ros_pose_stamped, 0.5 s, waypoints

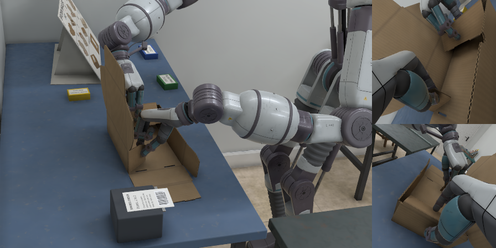R 685 60 66, -2 12 -99, -7 99 12, 25, tips 22 27 153, 22 91 155, 8 54 93. L 702 262 55, 41 4 -91, -66 70 -27, 0, tips 21 -50 152, 25 -66 155, 9 -56 78. Base. Camera 1015 1541 877, -28 -83 -49, -95 29 6
right_pose: {position: {x: 0.6854, y: 0.0604, z: 0.0663}, orientation: {x: 0.035, y: -0.998, z: -0.061, w: 0.007}}
right_gripper: {position: 0.0252}
right_thumb: {thumb_x: 0.0215, thumb_y: 0.0269, thumb_z: 0.1535}
right_index: {index_x: 0.0219, index_y: 0.0910, index_z: 0.1550}
right_middle: {middle_x: 0.0084, middle_y: 0.0540, middle_z: 0.0933}
left_pose: {position: {x: 0.7021, y: 0.2616, z: 0.0548}, orientation: {x: -0.381, y: 0.900, z: -0.063, w: 0.201}}
left_gripper: {position: 0.0000}
left_thumb: {thumb_x: 0.0207, thumb_y: -0.0500, thumb_z: 0.1522}
left_index: {index_x: 0.0249, index_y: -0.0657, index_z: 0.1548}
left_middle: {middle_x: 0.0087, middle_y: -0.0558, middle_z: 0.0782}
base: {forward: 0.0000, left: 0.0000, turn_left: 0.000}

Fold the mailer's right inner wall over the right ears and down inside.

right_pose: {position: {x: 0.6861, y: 0.0581, z: 0.0596}, orientation: {x: 0.038, y: -0.999, z: -0.025, w: 0.004}}
right_gripper: {position: 0.0055}
right_thumb: {thumb_x: 0.0216, thumb_y: 0.0323, thumb_z: 0.1523}
right_index: {index_x: 0.0228, index_y: 0.0832, index_z: 0.1540}
right_middle: {middle_x: 0.0084, middle_y: 0.0535, middle_z: 0.0886}
left_pose: {position: {x: 0.7024, y: 0.2612, z: 0.0529}, orientation: {x: -0.381, y: 0.900, z: -0.064, w: 0.200}}
left_gripper: {position: 0.0001}
left_thumb: {thumb_x: 0.0355, thumb_y: -0.0766, thumb_z: 0.1409}
left_index: {index_x: 0.0316, index_y: -0.0340, index_z: 0.1385}
left_middle: {middle_x: 0.0087, middle_y: -0.0558, middle_z: 0.0781}
base: {forward: 0.0006, left: 0.0004, turn_left: 0.000}
